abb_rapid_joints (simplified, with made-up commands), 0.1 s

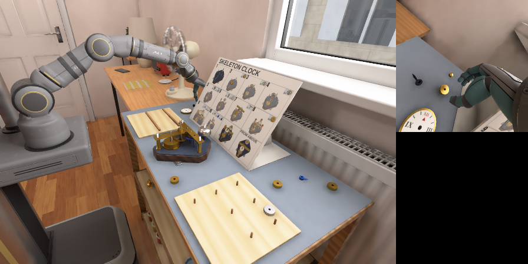R joints -11 54 -12 56 -3 36 21, 696 36 64, -1 0 -100, 98 -22 -1, 36, tips 13 15 104, 20 64 105, 6 64 105. Torso joints 450. Base. Camera 222 -797 428, 42 76 -50, 88 -48 1
MoveAbsJ [-11.2,53.5,-12.4,55.8,-2.5,36.4,21.0], v10, fine, tool0;
g_MoveTo 35.8;
Set_thumb [12.7,15.3,104.2];
Set_index [19.8,63.8,105.0];
Set_middle [5.6,63.5,105.1];
Set_torso [450.1];
Set_base [0.0,0.0,0.0];

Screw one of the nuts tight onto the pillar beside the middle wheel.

MoveAbsJ [-12.0,56.5,-14.0,54.8,-2.8,34.8,24.5], v150, fine, tool0;
g_MoveTo 35.6;
Set_thumb [13.0,15.4,104.3];
Set_index [19.7,63.1,105.1];
Set_middle [5.6,63.7,105.1];
Set_base [0.0,0.1,0.0];
